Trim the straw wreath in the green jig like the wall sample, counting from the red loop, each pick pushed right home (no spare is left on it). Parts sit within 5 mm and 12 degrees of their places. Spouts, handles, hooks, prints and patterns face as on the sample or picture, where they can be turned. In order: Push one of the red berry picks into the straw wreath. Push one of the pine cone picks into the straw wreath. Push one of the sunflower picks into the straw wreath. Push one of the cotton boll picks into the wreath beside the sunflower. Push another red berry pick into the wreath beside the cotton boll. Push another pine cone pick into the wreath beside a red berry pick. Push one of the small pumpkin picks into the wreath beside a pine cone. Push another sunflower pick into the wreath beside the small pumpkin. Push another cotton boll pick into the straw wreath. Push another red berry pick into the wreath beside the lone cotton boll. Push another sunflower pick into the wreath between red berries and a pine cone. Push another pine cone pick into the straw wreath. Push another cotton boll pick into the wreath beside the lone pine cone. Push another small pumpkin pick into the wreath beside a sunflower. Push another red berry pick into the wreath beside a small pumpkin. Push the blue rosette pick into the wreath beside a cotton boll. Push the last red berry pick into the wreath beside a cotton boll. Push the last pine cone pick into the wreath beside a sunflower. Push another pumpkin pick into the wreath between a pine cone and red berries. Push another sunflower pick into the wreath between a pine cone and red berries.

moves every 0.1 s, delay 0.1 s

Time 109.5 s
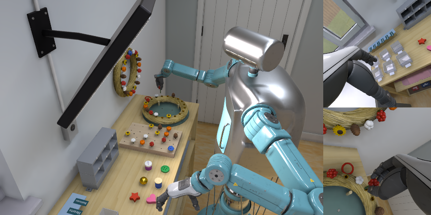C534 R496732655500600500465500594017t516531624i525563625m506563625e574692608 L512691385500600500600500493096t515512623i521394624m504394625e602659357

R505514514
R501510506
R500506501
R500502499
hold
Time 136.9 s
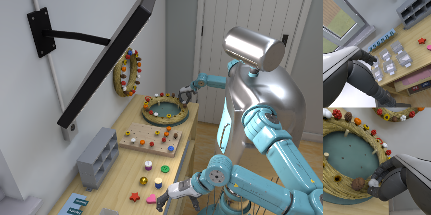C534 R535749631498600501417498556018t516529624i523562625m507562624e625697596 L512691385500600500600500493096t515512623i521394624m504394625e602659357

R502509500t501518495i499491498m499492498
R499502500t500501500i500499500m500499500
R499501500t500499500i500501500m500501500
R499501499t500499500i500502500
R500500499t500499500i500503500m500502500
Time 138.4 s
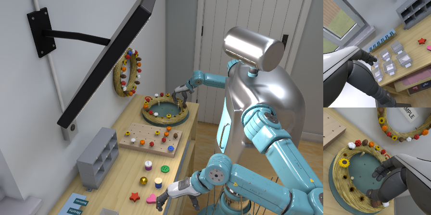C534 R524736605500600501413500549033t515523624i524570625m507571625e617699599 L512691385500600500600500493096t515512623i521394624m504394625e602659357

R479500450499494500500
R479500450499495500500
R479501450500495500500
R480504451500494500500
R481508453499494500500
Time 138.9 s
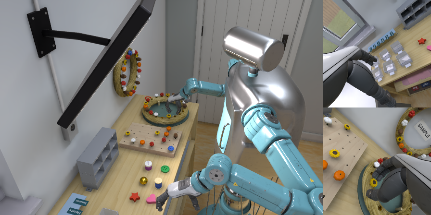C534 R513736579500600501408500540033t515523624i524570625m507571625e602709593 L512691385500600500600500493096t515512623i521394624m504394625e602659357

R484519461499495500500
R488529471
R493531484e500506489
R498528494
R500521499
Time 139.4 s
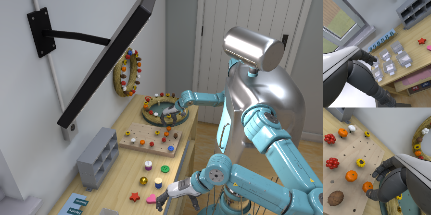C534 R508749566500600500407500536033t515523624i524570625m507571625e597714585 L512691385500600500600500493096t515512623i521394624m504394625e602659357

R501514500
R500506500
hold
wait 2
Rt500505500i500496500m500495500
R501499501500499500500
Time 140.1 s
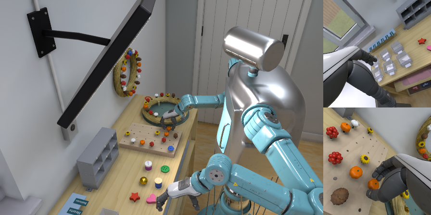C534 R508752565500600500407500536031t515524624i524569625m507570625e598714585 L512691385500600500600500493096t515512623i521394624m504394625e602659357

Rt500505500i500496500m500495500
Rt500504500i500496500m500495500
Rt500499500i500496500m500499500
R500501500i500495500
Rt501513496i499496498m499493497
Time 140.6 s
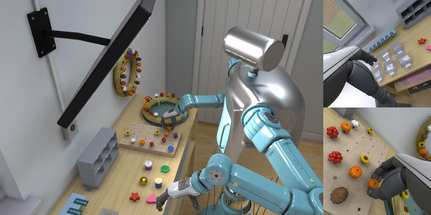C534 R508752566500600500406500535024t515525625i524564626m507566626e598714585 L512691385500600500600500493096t515512623i521394624m504394625e602659357

Rt502527492i498491497m499487495
R500500500t503527491
R500497500t502524492i498490497
R500488500m499487495
R500478501500501500500i499489496
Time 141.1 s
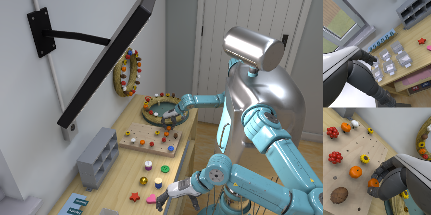C534 R508750566500600500406500535020t516529624i523564625m506565625e598714585 L512691385500600500600500493096t515512623i521394624m504394625e602659357

R501468504500504500500
R503464509500508500500
R506469519500513500500
R509478529500516500500t502526490i498488496m500486494
R512488535500518499500t502529488i497486495m500484493
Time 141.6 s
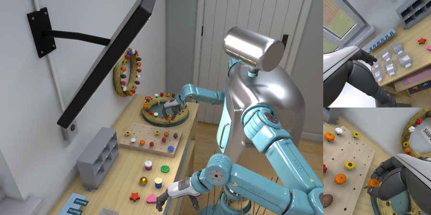C534 R510735573500600500414500550020t516529624i524563625m506565625e595713587 L512691385500600500600500493096t515512623i521394624m504394625e602659357

R513495538500518499500t502526490i498488496m500486494
R513500538501517500500t502529489i498486496m499484493
R512502537501516500500t501522492i498490497m499487495
R510504532501512500500e511496506
R508505526500507500500
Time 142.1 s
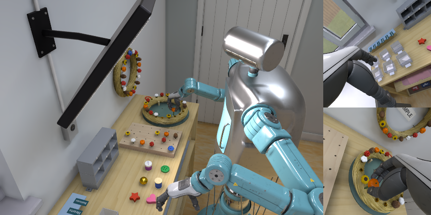C534 R517735592500600500432500573020t515529624i524563625m506565626e601712588 L512691385500600500600500493096t515512623i521394624m504394625e602659357

R506506517
R503506508
R501504503501500500500
hold
hold
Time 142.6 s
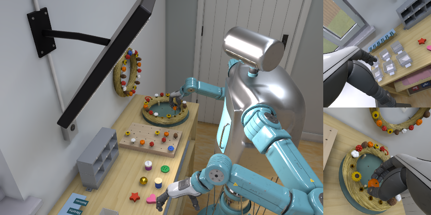C534 R518737597500600500433500575020t515529624i523564625m506565626e604711589 L512691385500600500600500493096t515512623i521394624m504394625e602659357

hold
R499504499
R499507498
R499511499
R500513499
R501516499
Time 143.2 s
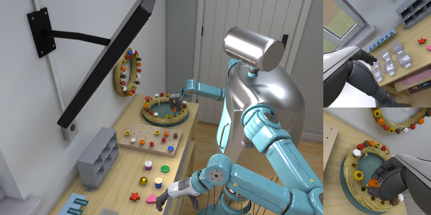C534 R518741596500600500433500574020t515529624i523564625m506565626e605711588 L512691385500600500600500493096t515512623i521394624m504394625e602659357

R502518499
R503520499t502524491i499489496m500487494
R503525500t503528490i498488496m500486494
R501520501t503526490i499491497m499484493
R501513499t502515493
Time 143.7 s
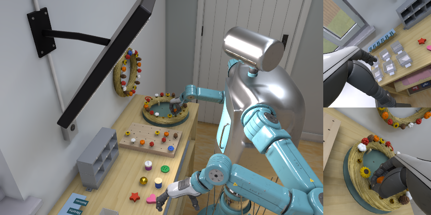C534 R518749596500600500433500575000t517547618i522555622m506555621e608712585 L512691385500600500600500493096t515512623i521394624m504394625e602659357

R502512498t502512495i499492498m500493498
R501511499t502514493i498490496m500493498
R502511499i499491497m500495499
Rt503517492i499490497m500492497
hold
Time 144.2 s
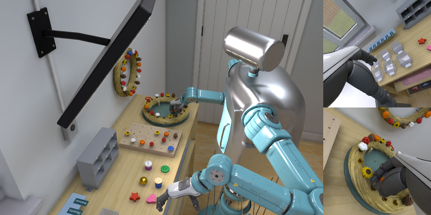C534 R518751597498600501433498575000t516548618i523553622m506552621e609712585 L512691385500600500600500493096t515512623i521394624m504394625e602659357

Ri498490497m500492497
Rt503517491i497490496m499491496
Rt503518491i497489496
R502508499t501509496i499495498m499495498
R501502500t500501500i501500500m500500499
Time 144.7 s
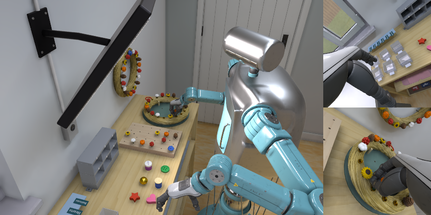C534 R518751596498600501433498574000t516548619i523553622m507551622e609712585 L512691385500600500600500493096t515512623i521394624m504394625e602659357

R500500500t500499500i501501500m500501500
R500499499t500499500i500501500m500502500
Rt499498500i500502500m500502500
R501498498t499497500i500502500m500503500e499498503
Rt499486503i501510501m501511501
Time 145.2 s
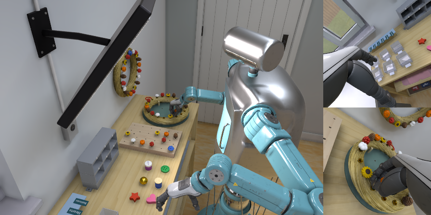C534 R519750596500600500433500574000t516546619i524556623m507555622e608712585 L512691385500600500600500493096t515512623i521394624m504394625e602659357

R501498499t499483504i500511502m500514502
R502499500t499484504m500512503
R502498501t500489502i499505501m499506502
R502497502t500494501
R502497502
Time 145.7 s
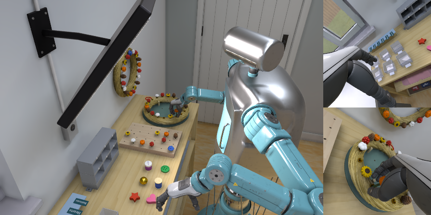C534 R520749596500600500433500575027t515526624i524568625m507569625e609712586 L512691385500600500600500493096t515512623i521394624m504394625e602659357

R502497502
R502497501t500499500
R501498501
hold
hold
Ri500501500
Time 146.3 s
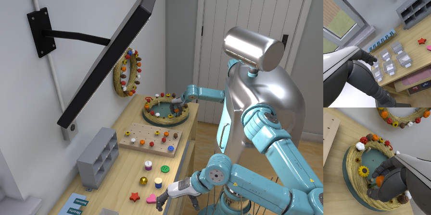C534 R520748597500600500433500575029t515525624i524569625m506569625e609711586 L512691385500600500600500493096t515512623i521394624m504394625e602659357

hold
Rt500501500i500498500m500498500
R501499503t500503500i500499500
R502497506t501512498i499495499m500494498
R502494507t500501500i500500501m500499500
R501492506t501508498i500495499m500495499
R500491503t499495501i501501500m500502501
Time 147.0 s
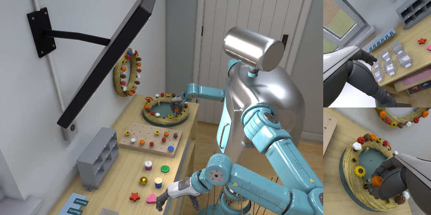C534 R521746599500600500433500574020t516531623i523566625m506565625e610710588 L512691385500600500600500493096t515512623i521394624m504394625e602659357

R500491501t499496501
R499493497t499494502i500502501
R499495494t500497501
R500497492
R500498492t500501500
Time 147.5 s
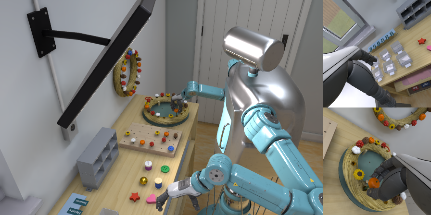C534 R521743597500600500433500575026t515525625i524567626m506567625e609710588 L512691385500600500600500493096t515512623i521394624m504394625e602659357

hold
hold
hold
R501500501
R502499502
R502498502
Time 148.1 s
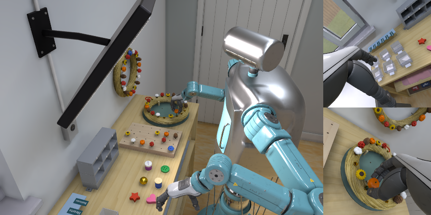C534 R521742597500600500433500574025t515526625i524567626m506567625e609711588 L512691385500600500600500493096t515512623i521394624m504394625e602659357

R501499501
hold
Ri500499499
hold
Rt500507500i500499500m500495500
Ri500501500
Rt500502499m500495500
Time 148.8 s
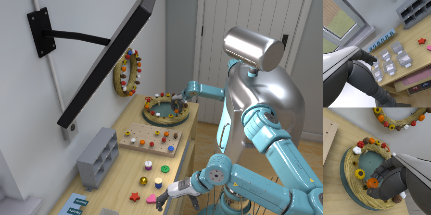C534 R521742597500600500433500575023t515528625i524567625m506565625e609710588 L512691385500600500600500493096t515512623i521394624m504394625e602659357

Rt501509497i499496499m500497498
Rt502522492i499490497m499491495
Rt504534486i498484495m499486492
Rt504535485i498483495m499484493
hold
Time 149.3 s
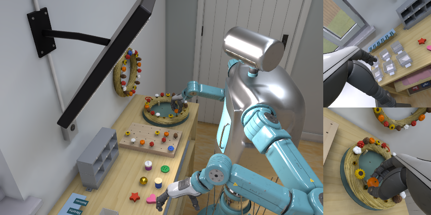C534 R521742597500600500433500574019t515531624i524566625m506564625e609710588 L512691385500600500600500493096t515512623i521394624m504394625e602659357

Rt503527490i498487496m500487495
Rt502523491i498488496m500489495
R500502500
R501507499
R502511499
R503515499t503527490i498487496m500487495
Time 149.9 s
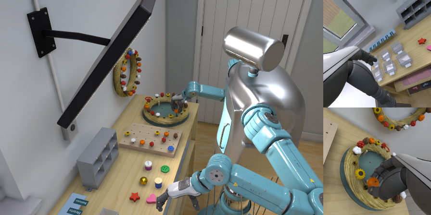C534 R521743597499600501433499575019t515531624i524566625m506564624e609711587 L512691385500600500600500493096t515512623i521394624m504394625e602659357

R503518499t504531488i498486496m500486495
R503521499t504534485i498484495m499485494
R503524500
R503525500
R503526499t504533486
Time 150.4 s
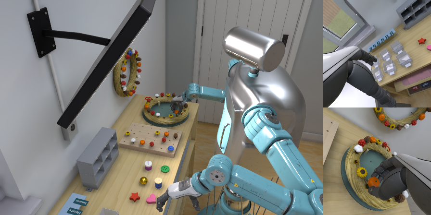C534 R521746597498600501433498575018t515531623i525565625m505564624e611711586 L512691385500600500600500493096t515512623i521394624m504394625e602659357

R503526499
R503524499
hold
hold
hold
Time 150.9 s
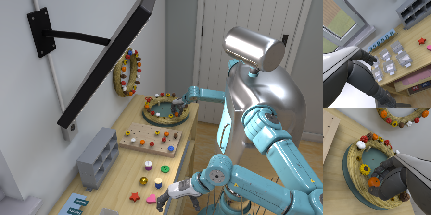C534 R522749597498600501433498574018t515531624i525565625m505564624e612711585 L512691385500600500600500493096t515512623i521394624m504394625e602659357

R501509499t502517494i498492498m500492497e499499502
R500503499t501500500i500499500m500499500
R500502499t500499500i500501500m500501500
R500502499499500499500t500499500i500502500m500501500
R500501499t500499500i500502500m500502500
R500498500t500498500i500502500m500502500
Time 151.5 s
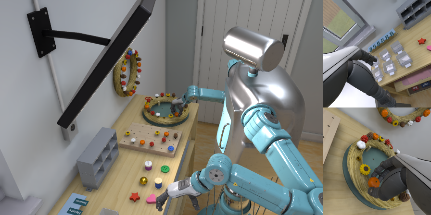C534 R522749596500600500433500575023t514529624i525568625m505566624e611711586 L512691385500600500600500493096t515512623i521394624m504394625e602659357

R500488500t500498500i500502500m500502500
R499479497
R494478484500497500500t500497500m501501500
R488483469500493500500t501497500i499499500
R484490458500488500500i499499500m501501500
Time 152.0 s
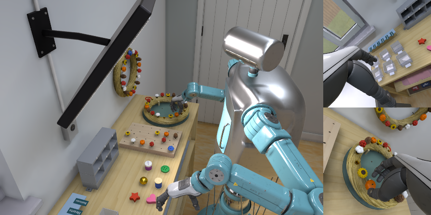C534 R520742592500600500431500573028t514526624i525570625m505568624e606712586 L512691385500600500600500493096t515512623i521394624m504394625e602659357

R482496452500484500500m501501501
R482500450500483500500i500500501e478506493
R482501450500483500500
R481501450499482500500t500499501
R481500450499482500500
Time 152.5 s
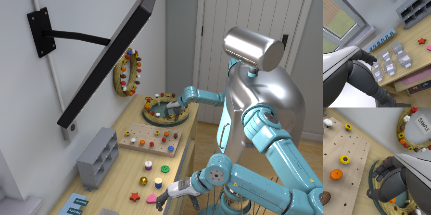C534 R511740567500600501414500550030t515524624i524570626m507570625e594716582 L512691385500600500600500493096t515512623i521394624m504394625e602659357

R481500450499482500500
R482502451499483500500
R485510458500487500500
R488519468500491500500
R493525482
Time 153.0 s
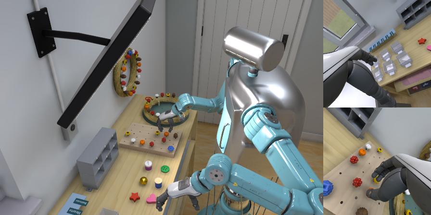C534 R502743543500600501403500524031t515523625i524569626m507570625e584718573 L512691385500600500600500493096t515512623i521394624m504394625e602659357

R498526493
R500520499
R500512501
R500506501
hold
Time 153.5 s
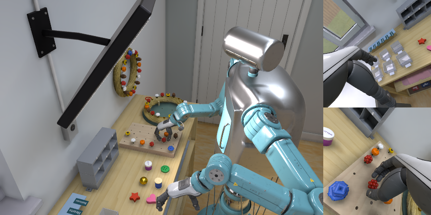C534 R500753540500600500402500522031t515523625i524569626m507570625e586719572 L512691385500600500600500493096t515512623i521394624m504394625e602659357

hold
hold
R501499500t500506500i500493500m500495500
R501498501
Rt500506500i500493500m500494500
R500500500i500492500m500494500
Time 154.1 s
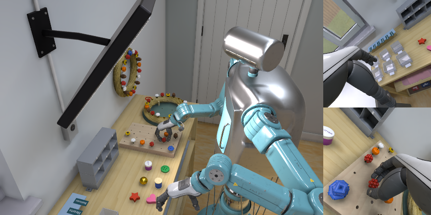C534 R501752540500600500402500522022t515527625i524564626m507566626e586719572 L512691385500600500600500493096t515512623i521394624m504394625e602659357

Rt500507498i499495498m500497498
Rt502520493i498490496m499492496
Rt504533487i497485494m499487494
Rt504535485i497483493m499485493
Ri496482493m499484493
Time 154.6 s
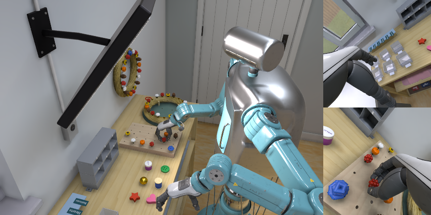C534 R501752540500600500402500522017t515530624i525562626m506564625e586719572 L512691385500600500600500493096t515512623i521394624m504394625e602659357

R500497500i496481493e498498504
R500486500t503527489i497485494m500487494
R500474502t502524491i497486495m500488495
R503462508500502500500
R507455517500505500500
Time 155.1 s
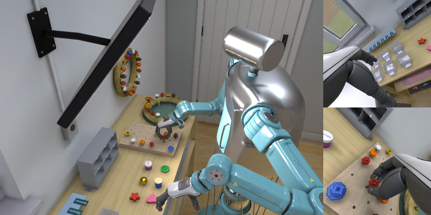C534 R501745541500600500403500522017t515530624i525561626m506564625e583718573 L512691385500600500600500493096t515512623i521394624m504394625e602659357

R514461531500508500500t503526491
R519473543500511500500t503529489i497484494m500486494
R522486550500512499500t504532486i497482493m499485493
R523494552500512499500t504534485i497481493m499484493
R524499553500512500500e535488525
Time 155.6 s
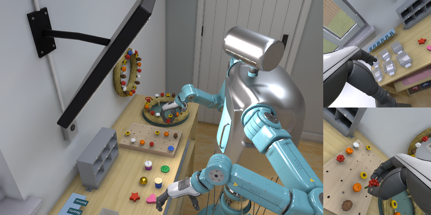C534 R509730560500600499408500539017t515530624i525561626m506563625e591715583 L512691385500600500600500493096t515512623i521394624m504394625e602659357

R524500553501512500500
R524500554501512500500
R523501553501512500500
R523503551500512499500
R521506547500510499500
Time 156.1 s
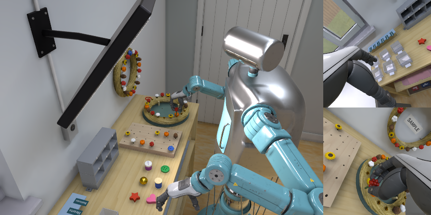C534 R522730588500600499418500558016t515531624i526560626m505564625e610708591 L512691385500600500600500493096t515512623i521394624m504394625e602659357

R517510539501507500500
R513514529501504500500
R508514516
R503511507
R501506502
